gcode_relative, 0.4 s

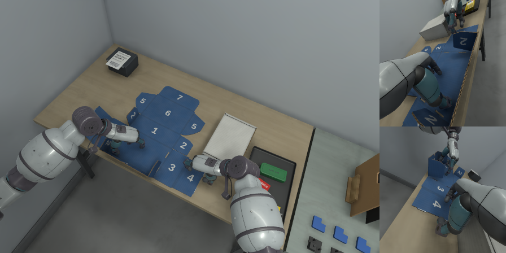R 687 -153 14, 1 15 -99, 12 98 15, 34, tips 23 21 138, 23 96 140, 9 54 93. L 651 152 22, 1 0 -100, -69 73 -1, 55, tips 22 -5 153, 21 -108 154, 8 -54 91. Base. Camera 284 -232 987, 52 18 -84, 45 -89 8

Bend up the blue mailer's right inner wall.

T1 G91 G1 X1.5 Y14.3 Z-4.1 A0.0 B0.0 C0.0 S34.1
T2 G91 G1 X0.0 Y0.0 Z0.0 A0.0 B0.0 C0.0 S52.2
